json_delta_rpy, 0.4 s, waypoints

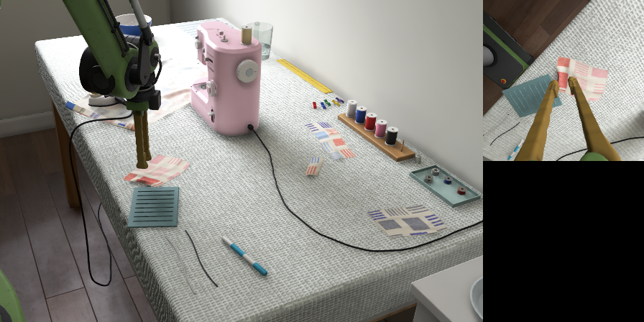R 485 470 62, -1 0 -100, 52 86 0, 21. Camera 174 -640 753, 39 76 -52, 90 -44 2

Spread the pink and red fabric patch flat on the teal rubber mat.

{"arm": {"position": {"x": -9.9, "y": -4.2, "z": -35.1}, "rotation": {"roll": -0.1, "pitch": -0.3, "yaw": -20.9}}}
